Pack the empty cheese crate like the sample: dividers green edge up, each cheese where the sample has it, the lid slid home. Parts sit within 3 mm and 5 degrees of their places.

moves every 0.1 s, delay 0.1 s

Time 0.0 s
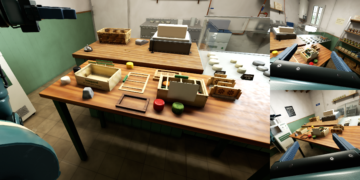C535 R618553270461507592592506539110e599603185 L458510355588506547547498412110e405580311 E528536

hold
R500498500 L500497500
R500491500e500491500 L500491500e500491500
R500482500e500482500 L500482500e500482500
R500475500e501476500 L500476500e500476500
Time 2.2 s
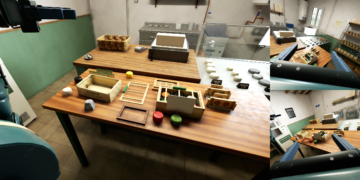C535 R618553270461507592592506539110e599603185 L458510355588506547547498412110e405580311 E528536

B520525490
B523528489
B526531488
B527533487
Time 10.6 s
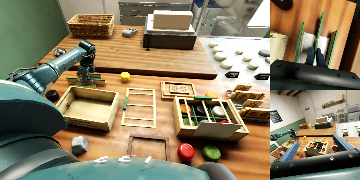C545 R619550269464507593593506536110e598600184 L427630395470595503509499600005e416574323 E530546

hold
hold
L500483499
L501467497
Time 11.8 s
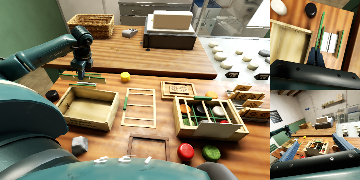C545 R619550269464507593593505536110e598600184 L437606368469595506514498599004e398560314 E530546

L516505452499502499500
L516507453499502499500
L514507460499502499500
L511505471499502500500
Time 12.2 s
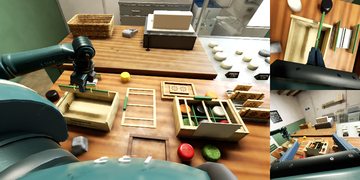C545 R619550269464507593593506536110e598600184 L443608349470595507517498599004e393555310 E530546

L505503485
L502502494
hold
hold
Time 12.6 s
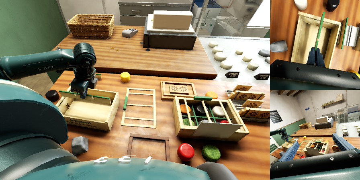C545 R619550269464507593593506536110e598600184 L445609345470595506518499598004e393555310 E530546

L499503500500500501500
L499506500501500503500
L499508500
L500508500501500502500
L501506500
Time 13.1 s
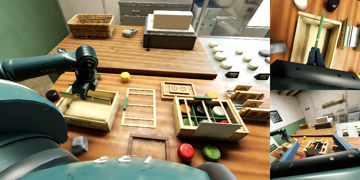C545 R619550269464507593593506536110e598600184 L444611345467594507518499598004e394558310 E530546

L503503499
L502504500499500499500
L501509500499500498500
L499514500499500497500
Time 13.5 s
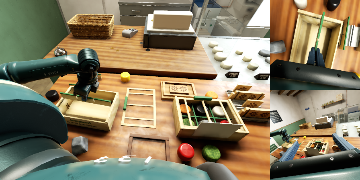C545 R619550269464507593593506536110e598600184 L445613345468594507518499598004e394559310 E530546

L499516500500500497500
L499516500
L500514500
L500509500
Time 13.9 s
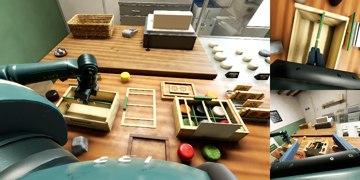C545 R619550269464507593593506536110e598600184 L445620345470595506518499598004e394560309 E530546

hold
hold
hold
L500501500
L500503500
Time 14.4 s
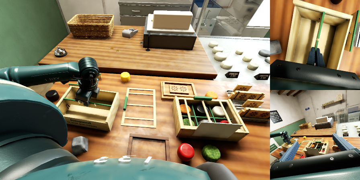C545 R619550269464507593593506536110e598600184 L445621345470595506518499598004e394560309 E530546

L500505500
L501506500
L501506500
L501506500
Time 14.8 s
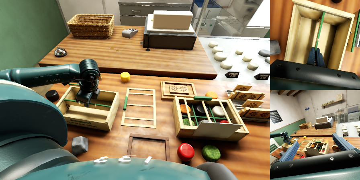C545 R619550269464507593593506536110e598600184 L445624345470595506517499598004e394561309 E530546

L500506500
L500506500
L500506500
L499505500
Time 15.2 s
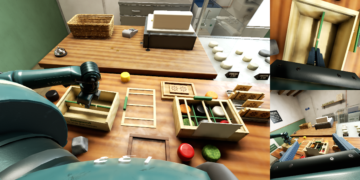C545 R619550269464507593593506536110e598600184 L445626345471595506518499598004e395562309 E530546

L499505500
L500505500
L501506500
L500506500
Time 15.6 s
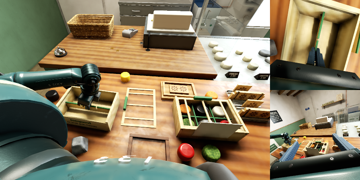C545 R619550269464507593593506536110e598600184 L445628345470595506518499598004e395563309 E530546

L500506500
L500505500
L500504500
L500502500
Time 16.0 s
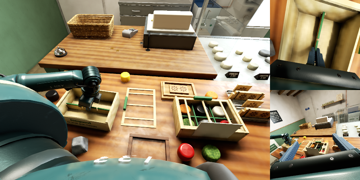C545 R619550269464507593593506536110e598600184 L445630345471595506518499598004e395564309 E530546

hold
hold
L500500500
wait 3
L500500500500500500512
hold
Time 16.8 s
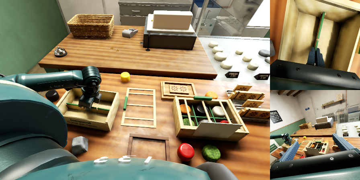C545 R619550269464507593593506536110e598600184 L445630345471595506518499598008e395564309 E530546

hold
hold
L500494500
L500477500
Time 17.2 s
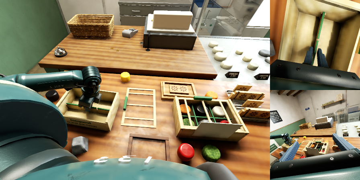C545 R619550269464507593593506536110e598600184 L445630345471595506518499598016e395564309 E530546

L500460502
L499450504
L495455513500499500500
L489471531500498500500
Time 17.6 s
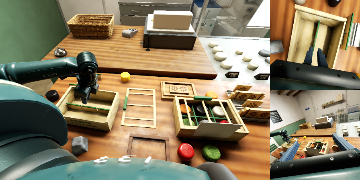C545 R619550269464507593593506536110e598600184 L444612347471595507517498598016e393556310 E530546

L484490546499498500500
L482501552499498500500
L482504553500498500500
L482504553501498501500
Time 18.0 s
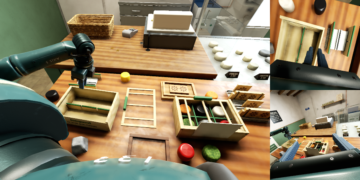C545 R619550269464507593593506536110e598600184 L437609367471596505514499599016e398561314 E530546

L482504553501498501512
L481505554
L481505555501499500500
L482505555501498501500
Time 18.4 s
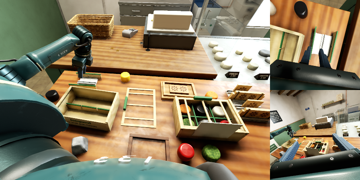C545 R619550269464507593593506536110e598600184 L429611389471595504511499599028e409566322 E530546

L483504551501498501500
L486504542
L490502529
L495501515501500501500
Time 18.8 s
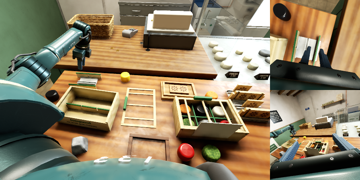C545 R619550269464507593593506536110e598600184 L423612406470595503509500600028e423564331 E530546

hold
L500501501
hold
L500506500501500500497
L500519500500500500497
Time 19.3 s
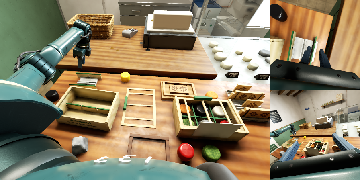C545 R619550269464507593593506536110e598600184 L423612408470595504509499600028e424564332 E530546

L499529500500500500500
L500531500500500500493
L499528499
L500524500
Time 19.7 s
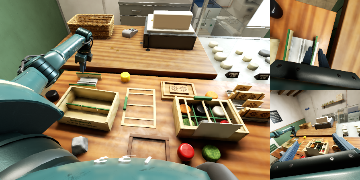C545 R619550269464507593593506536110e598600184 L423623408470595504509499600018e426568331 E530546

L500519500
L500511500
L500504500
hold
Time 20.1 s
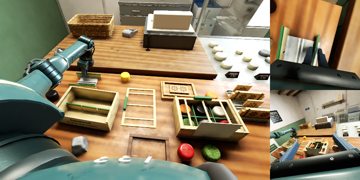C545 R619550269464507593593506536110e598600184 L422630407470595504509499600018e428570331 E530546

hold
L500500500500500500482
hold
hold
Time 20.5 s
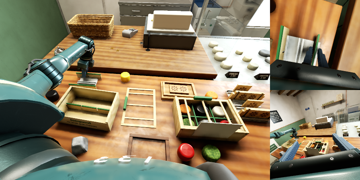C545 R619550269464507593593506536110e598600184 L423630408470595504509499600011e428570331 E530546

hold
hold
hold
L501481499
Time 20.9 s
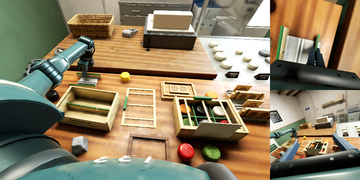C545 R619550269464507593593506536110e598600184 L423630408470595504509499600004e428570331 E530546

L502463496500502500500
L507459488500510500500
L512467478500519500500
L517473470500526500500
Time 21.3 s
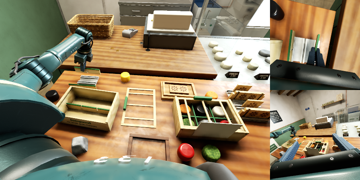C545 R619550269464507593593506536110e598600184 L425616403470595509523498597004e417567327 E530546

L521475463499531499500
L524479457499536499500
L526484455499537500500
L527491455499537500500
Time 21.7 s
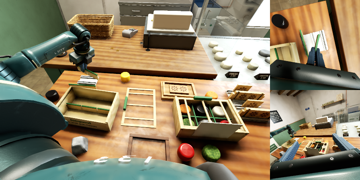C545 R619550269464507593593506536110e598600184 L435607386477595522565498576004e400559316 E530546

L527496457499536499500
L527500456499537499500
L527503455499537500500
L527505455500536500500
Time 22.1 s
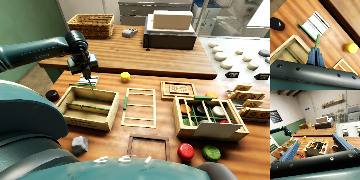C545 R619550269464507593593506536110e598600184 L446606368490595530594500533004e391546308 E530546

L527507456500536499500
L524507460499532499500
L518506469499525499500
L512504480499516499500
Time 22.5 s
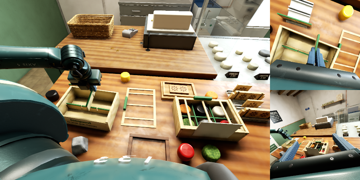C545 R619550269464507593593506536110e598600184 L456609352504595532599499489004e388536304 E530546

L505502491500507500500
L502500498500502500500
hold
hold
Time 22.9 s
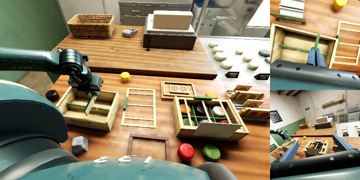C545 R619550269464507593593506536110e598600184 L457609349506595531598499483004e388536304 E530546

L500504500
L499509498
L499512498
L500511499
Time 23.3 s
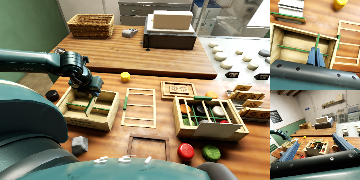C545 R619550269464507593593506536110e598600184 L457612349506595531598499483004e388536304 E530546

L500507502
L501504504
L501506503
L500510501
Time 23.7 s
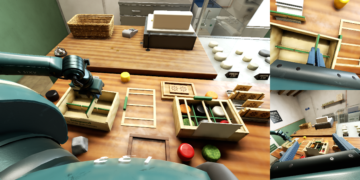C545 R619550269464507593593506536110e598600184 L457615350506595531599499483004e388539305 E530546

L499515500
L500517500
L500512500
hold
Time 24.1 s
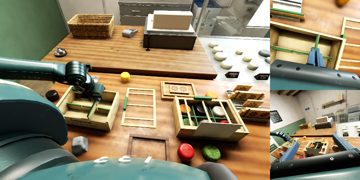C545 R619550269464507593593506536110e598600184 L457620350506595531599499483004e389542306 E530546

hold
hold
L500501500
L501503500
L501505500
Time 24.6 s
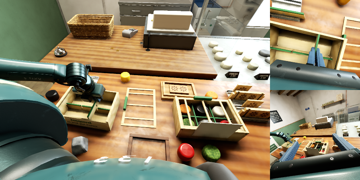C545 R619550269464507593593506536110e598600184 L457621350506595531599499483004e389543306 E530546

L501506500
L500506500
L500506500
L500506500
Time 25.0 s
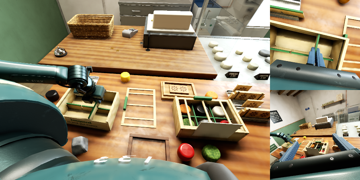C545 R619550269464507593593506536110e598600184 L458623350506595531599499483004e389545306 E530546

L500505500
L500505500
L500505500
L500506500
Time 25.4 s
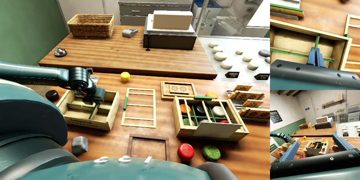C545 R619550269464507593593506536110e598600184 L458626350506595531599499483004e389546307 E530546

L500506500
L500505500
L500505500
L500505500
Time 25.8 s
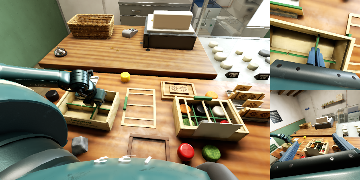C545 R619550269464507593593506536110e598600184 L458628350506595531599499483004e390547307 E530546

L500506499
L500506499
L500506500
L500504501
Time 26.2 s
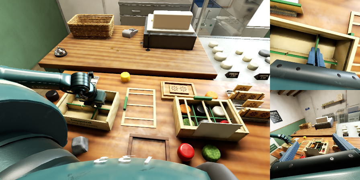C545 R619550269464507593593506536110e598600184 L458630350506595531599499483004e390549307 E530546

hold
hold
hold
L500501500500500500512
hold
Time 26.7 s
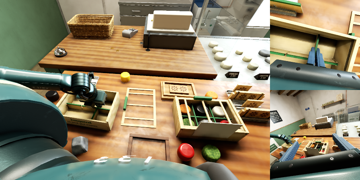C545 R619550269464507593593506536110e598600184 L458631350506595531599499483009e390549307 E530546

hold
hold
L500497500
L500481500
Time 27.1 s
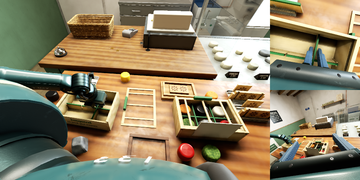C545 R619550269464507593593506536110e598600184 L458631350506595531599499483016e390549307 E530546

L499463501500499500500
L497450503500498500500
L494449507500495500500
L487464513500485500500
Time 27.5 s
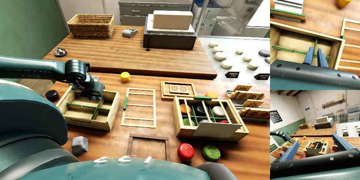C545 R619550269464507593593506536110e598600184 L456613351505595531599499486016e388538305 E530546

L480484518499473500500
L475498523499466500500
L473502524500464500512
L472503525500464501500
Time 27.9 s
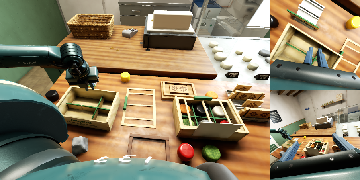C545 R619550269464507593593506536110e598600184 L447609359492595530595499530021e388539305 E530546

L472502524500465501500
L473503524500465500500
L473504524501465500500
L474505523500466501500
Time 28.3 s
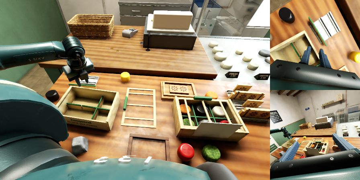C545 R619550269464507593593506536110e598600184 L435610370479595522569499572028e391547308 E530546

L473505523500466501500
L474505523500466501500
L476505521500468501500
L481505517500474500500
